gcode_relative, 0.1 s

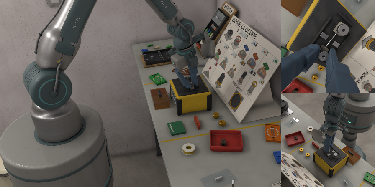R 569 81 118, 20 2 -98, 97 13 20, 18. Camera 40 -938 806, 24 81 -53, 93 -35 -10

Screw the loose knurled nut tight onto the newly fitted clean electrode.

G91 G1 X-0.7 Y-2.3 Z0.0 A-0.1 B0.0 C-9.9 S0.2
